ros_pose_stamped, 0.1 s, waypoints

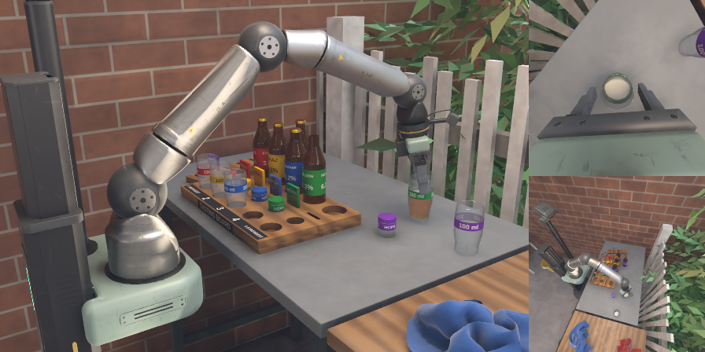R 680 -135 91, 14 -10 -98, -61 -79 0, 76. Base. Camera -235 -1000 522, 47 83 -32, 86 -50 -3
pose: {position: {x: 0.6804, y: -0.1347, z: 0.0909}, orientation: {x: 0.944, y: -0.319, z: 0.084, w: 0.027}}
gripper: {position: 0.0758}
base: {forward: 0.0000, left: 0.0000, turn_left: 0.000}

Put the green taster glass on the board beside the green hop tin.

pose: {position: {x: 0.6802, y: -0.1347, z: 0.0668}, orientation: {x: 0.944, y: -0.318, z: 0.083, w: 0.024}}
